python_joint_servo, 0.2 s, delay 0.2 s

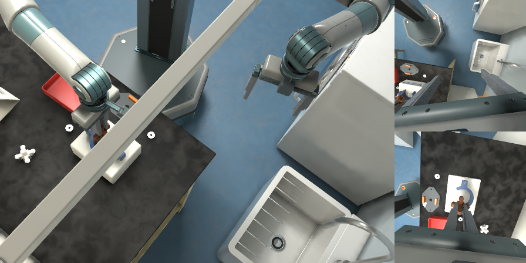R joints 89 4 -90 69 -92 89 -6, 677 62 179, 1 0 -100, 95 -32 1, 15. L joints 113 74 -95 107 -79 104 -146, 504 489 335, 0 0 -100, 0 100 0, 128. Torso joints 759. Camera 1070 331 1282, -40 0 -92, -30 94 13
right.servo_j([1.549, 0.062, -1.570, 1.207, -1.605, 1.557, -0.098])
right.gripper.move(0.015)
left.servo_j([1.968, 1.290, -1.661, 1.869, -1.383, 1.809, -2.545])
left.gripper.move(0.128)
torso.move(0.759)

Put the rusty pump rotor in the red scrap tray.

right.servo_j([1.571, 0.313, -1.552, 1.647, -1.576, 1.590, 0.092])
right.gripper.move(0.007)
left.servo_j([1.968, 1.290, -1.661, 1.868, -1.384, 1.809, -2.546])
